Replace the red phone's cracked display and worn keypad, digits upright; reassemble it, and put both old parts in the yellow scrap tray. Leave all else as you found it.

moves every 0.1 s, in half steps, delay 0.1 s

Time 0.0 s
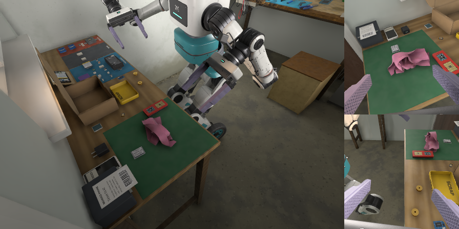C548 R447605468548561437416510446128e431609568 L512611362428561467462505592128e600629411

hold
B501500503
B502500510
B504500520
B506500531
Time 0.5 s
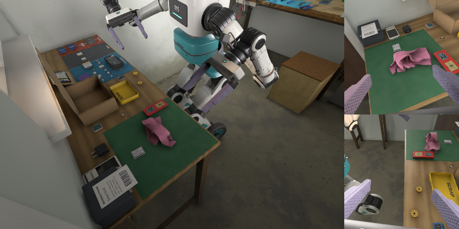C548 R447605466549561438418510444128e430609566 L515611361429561465460505591128e601629411

R500500498 L502500500 B509500541
B511501549
B512501556
B513501563
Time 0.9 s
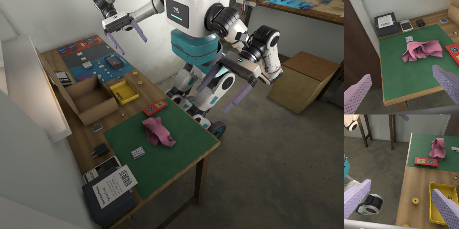C548 R449605452557561445426510434128e420609551 L531611357434561456448505585128e608629418

L502500500 B514501568
B516501573
R502500498 B516501576
B516501578
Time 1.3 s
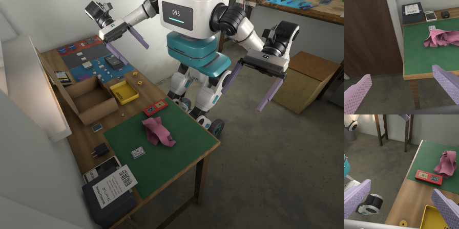C548 R457605431568561459442510419128e407609522 L557611356445561443431505572128e619629432

B516501578
B516501576
B516501574
B515501570
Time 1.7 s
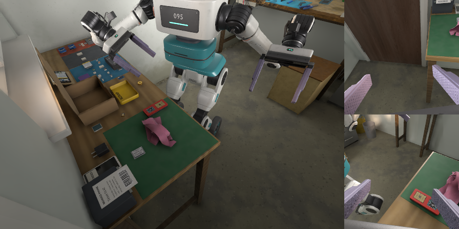C548 R470605410575561477463510408128e400609486 L585611361460561431416505553128e627629450

B514501565
B513501559
R498500500 B511500552
B509500544
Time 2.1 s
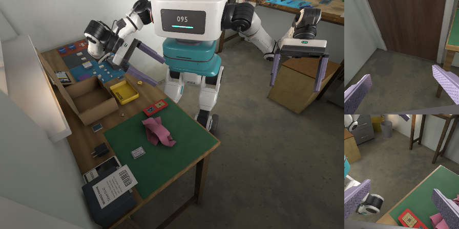C548 R486605394579561493483510402128e401609450 L609611371476561424406505534128e631629469

R498500502 L498500500 B507500535
B505500525
L500500498 B503500515
L498498498
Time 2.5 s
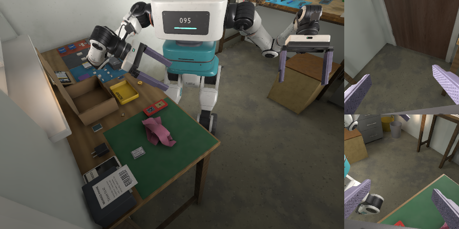C548 R493605390579561500491510401128e404609439 L617611376482561423404505527128e631629475

R498500500
hold
hold
hold
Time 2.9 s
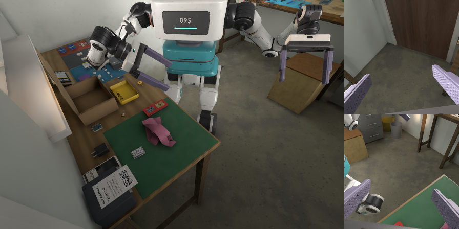C548 R493605390579561500492510401128e404609438 L617611376482561423404505526128e632629476

R484514499498506500460 L480514491503502512460
R464528498498512502460 L457530484509506526460
R440536499496518502460 L427534486514512537460
R422540500494522502500 L402532491518516545500
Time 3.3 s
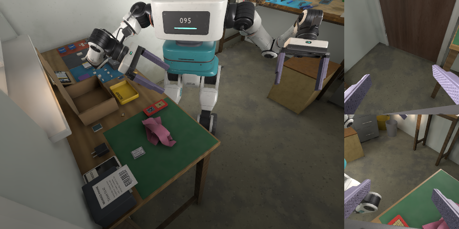C548 R487609389578562494485509401127e401610443 L610615374472561426405491529128e631630475

R410542501494524504460 L388520498520520545460
R408544501496524504460 L384510506522524539460
R416554498496524504460 L381502510520526531473
R430564490496524506460 L383500512519528525500
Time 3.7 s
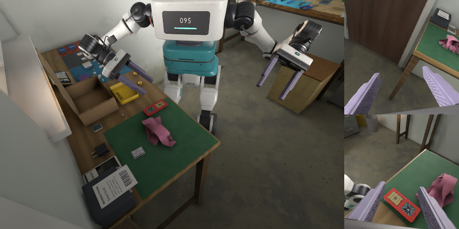C548 R465620389573563475465503406048e389611469 L582619375439558446421454540087e633630467

R467562484496520506460 L385498514519528519500
R501552480498516504471 L387496514517528515500
R513534483 L387496514515528511500
R513518491 L387496514514528507500
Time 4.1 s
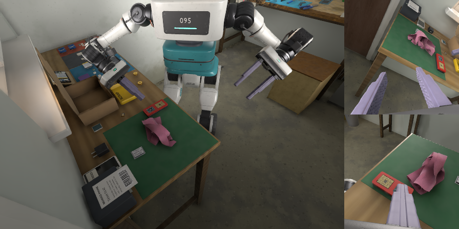C548 R462632386568564465454500411000e389612475 L556619378423555468437439548061e639624453

R510508495 L397498515510526503500
R508506496 L409500513508522500500
R504504498 L417500514506520498500
R502502500 L423502512504518496500e478486415
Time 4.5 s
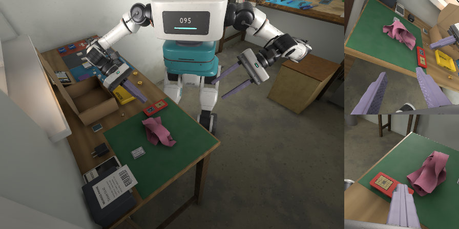C548 R464633385568565465454500411000e390613474 L535619381419557487446435553061e642611434

L425502510504516496500e446528415
L417502514502520494500e423540406
L403506517501522490500e409522395
L397510519499522484500
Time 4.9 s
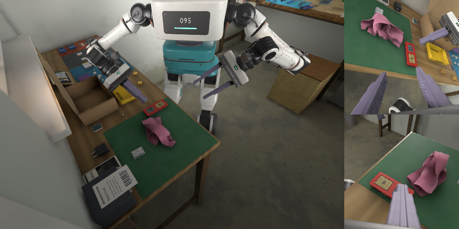C548 R464633385568565465454500411000e390613474 L516621384422562501450437559061e627617412

L397514521497520482500
L399516519495518480500
L401518517491516476500
L401524515485514471500
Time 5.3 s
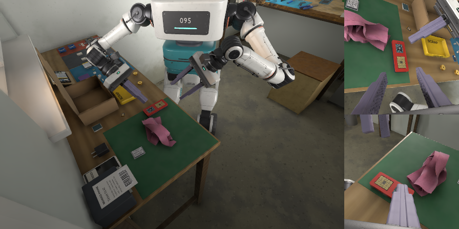C548 R464633385568565465454500411000e390613474 L494624389434575509450447569061e599616393

L401528513480510469500
L412534503472506462500
L424540490464502456500
L449536483464496462500
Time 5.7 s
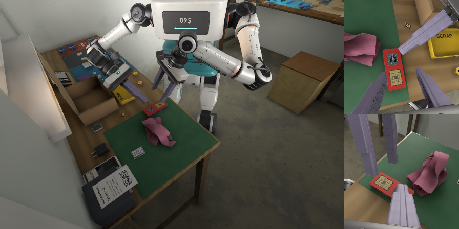C548 R464633385568565465454500411000e390613474 L476631390455589499444473579061e576608385

L479528481469494472500
L497516484481496485500
L500506492492498496500
hold
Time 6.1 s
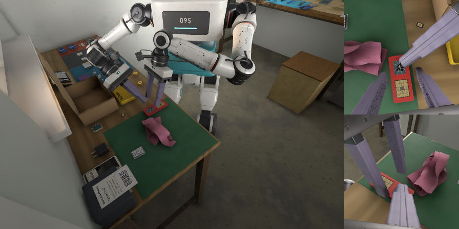C548 R464633385568564465454500411000e390613474 L471636386473594480439500579061e558598384

hold
R500502498 L500502500500500500500
R502512498 L502518498
R504522496 L504532496
R512528493 L504534496
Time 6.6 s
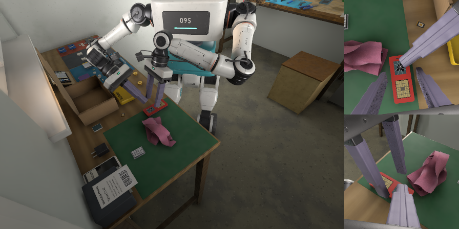C548 R465635385568564465454500411000e390614474 L472639386473594479439500579061e559600384

R519528489498502500500 L502530500
R521524489 L502522500
R518520491500500500500 L500514500
R512516493
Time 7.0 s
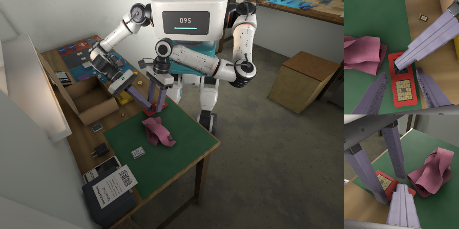C548 R469641382568564464454500411000e393618472 L472644386473594479439500579061e561603384

R506512496
R502506498
hold
R500504500
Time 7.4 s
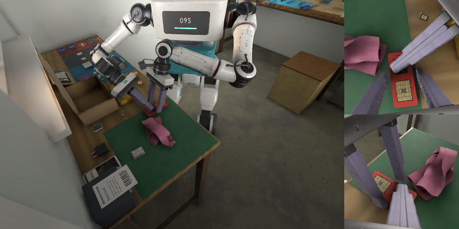C548 R470643381568564464454500411000e393619471 L472645386473594479439500579061e561603384

L500500500500500500479
hold
hold
hold
hold
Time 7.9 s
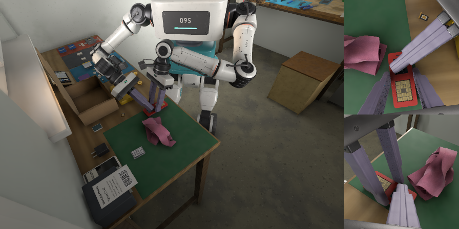C548 R470643381568564464454500411000e393619471 L472645386473594479439500579047e561603384

hold
L500500500500500500492
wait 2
R500508500
R500514500 L500498500
R500518502 L500494500
R500520502 L500490500
R500522504 L500488500
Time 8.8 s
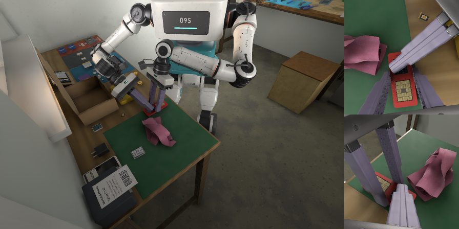C548 R470643381569563463453499411000e394619472 L472645386473594479439500579047e561603384

L500484500
hold
L498498502
hold
hold
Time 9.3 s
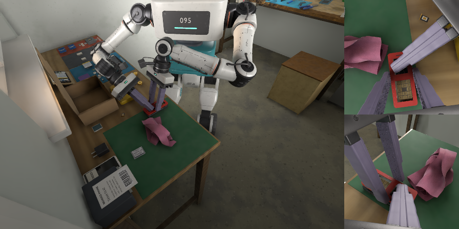C548 R470643381569562463453499411000e394619472 L473643385473594479439500579047e560602384

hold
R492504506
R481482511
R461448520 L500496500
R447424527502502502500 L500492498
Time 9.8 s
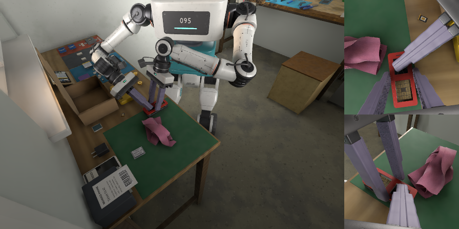C548 R467640383568564464454500411000e391615474 L472643386473594479439500579047e560602384

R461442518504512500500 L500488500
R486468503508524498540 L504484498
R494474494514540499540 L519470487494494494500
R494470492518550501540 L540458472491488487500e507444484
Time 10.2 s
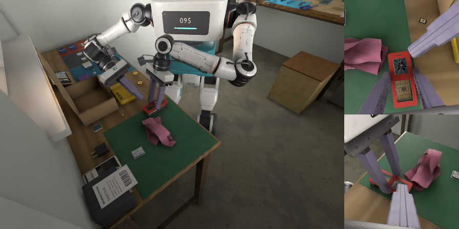C548 R460629386564565460445503416000e387609478 L472640386473594479439500579048e560601384

R496468492522554499540 L558456457489486485500e527412477
R496470492526556499535 L573462444489484487500e551406479
R498476492528556501500 L577464436491484489500e557434487
R502482492528554501500 L576468430492484494500
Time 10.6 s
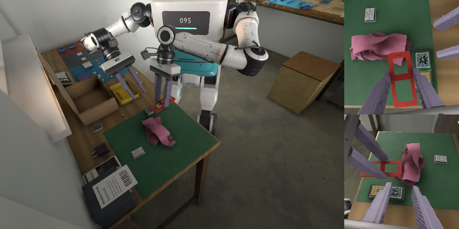C548 R459622384542575449414515451045e387605467 L487630375485593468431514571047e569582379

R509496490530554502500 L560470421498484500500
R513510489530556502500 L544470416502482506500
R514522491528556503500e547490406 L532472416507480512500
R512530495528556505500e538468420 L526476421511482517500
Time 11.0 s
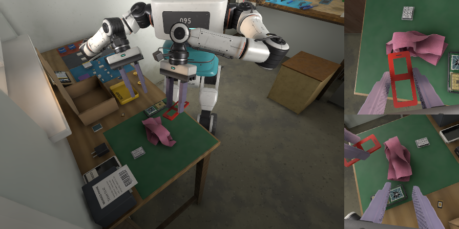C548 R461622382520586453402520495045e396604445 L499623357488593466422512561047e580579379

R512534497526556507500e532446430 L523484441509488516500
R512536497522556509500e529442437 L520490463505492512500
R512538501520558509500e535446442 L511494483
R510540503516558509500e539450448
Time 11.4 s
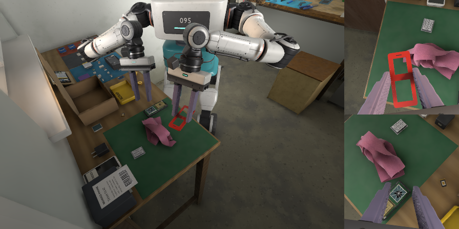C548 R464628381499593464407512534045e401595434 L503620346481594471416500555047e586580379

R510538503512556509500e540450454 L500500500
R510536503508554506500e538452462
R508528500504542506500e527464473
R506518500502528504500e519474483
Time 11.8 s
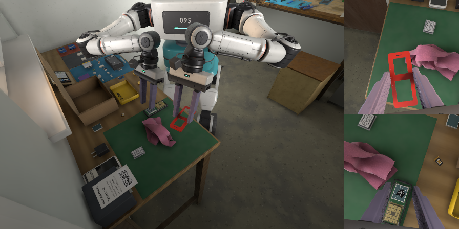C548 R466637381480596478429502571045e410584423 L504619345481594471416500554047e586580380

R504510502500514500500e510488493
Re500496500
hold
hold
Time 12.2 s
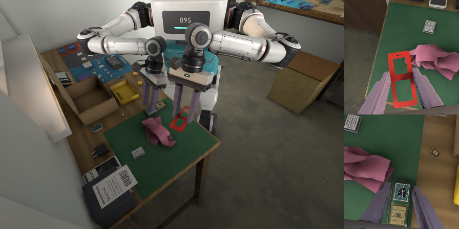C548 R467640381476595481439500580045e413580421 L504619346481594471416500554047e586580380

R500508500
R498520502502500500500e500496500
R498522502e500490500
R498516500e496490502
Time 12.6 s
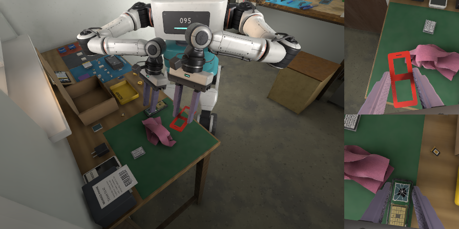C548 R466642382476595482439500579045e413580421 L504619346481594471416500554047e586580380

R500512500
R500508500
hold
hold
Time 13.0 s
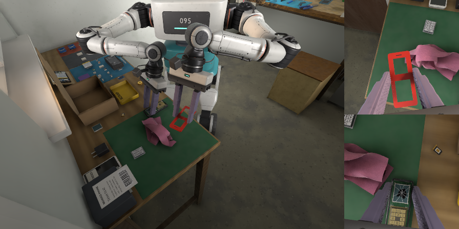C548 R466645382476595482439500580045e413579421 L504619346481594471416500554047e586580380

R500500500500500500483
hold
hold
hold
hold
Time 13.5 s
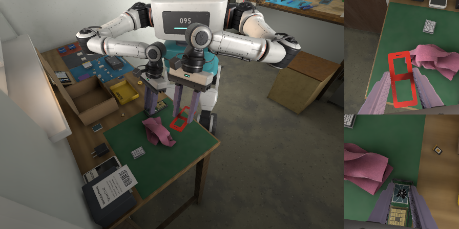C548 R466645382476595482439500580031e413579421 L504619346481594471416500554047e586580379

hold
R500488500
R498474502500498500500
R487466511502494500500
R473466521504490502500e475468521
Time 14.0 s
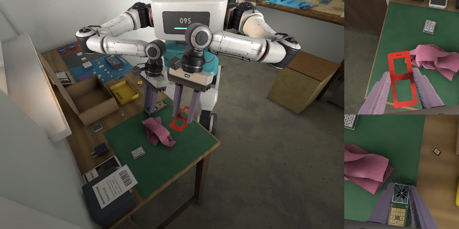C548 R466642382476595482439500579031e412578422 L504619346481594471416500554047e586580380

R450472533506490502500e456456540
R434478545506492500500
R425480550504494500500
R425480550
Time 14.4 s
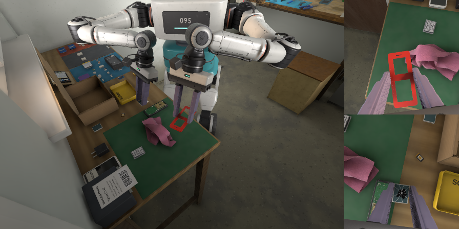C548 R454635390477596483433497574031e399571435 L504619346481594471416500554047e586580380

R427490554500504500500
R431502557498508500500
R437516555498510500500
R447524549498510500500
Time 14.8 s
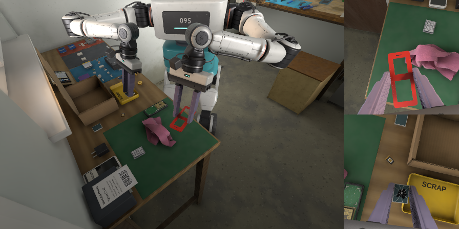C548 R440633401477596483434498575031e390572449 L504619346481594471416500554047e586580380

R462524538496508500500
R475518525
R487510511500502502500
hold
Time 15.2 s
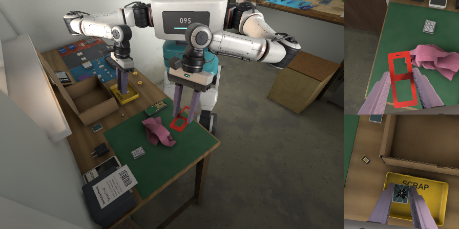C548 R431638410476595482439500579031e384576463 L504619346481594471416500554047e586580380

R502500500
hold
R500502500
R496514500500500498500
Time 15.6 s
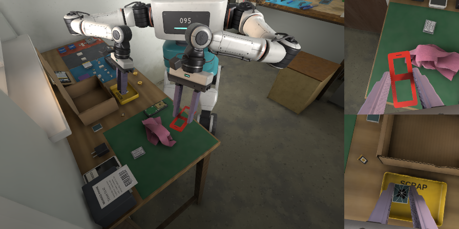C548 R431638410475595482439499579031e384576463 L504619346481594471416500554047e586580380

R494528500
R496532500
R500528500
R500520500e500500502
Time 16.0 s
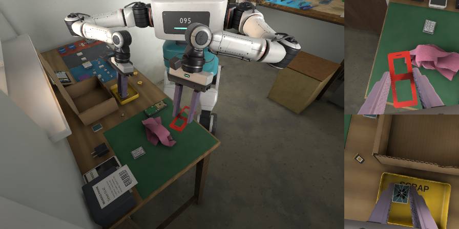C548 R430645410476595482439500579031e383578464 L504619346481594471416500554047e586580380

R500512500500500500510
R500504500500500500509
R500502500
hold
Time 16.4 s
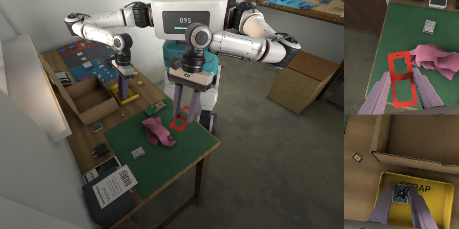C548 R430646410476595482439500579040e383578464 L504619346481594471416500554047e586580380

hold
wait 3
R500482500500500500503
R500460498
R507446486502494500500
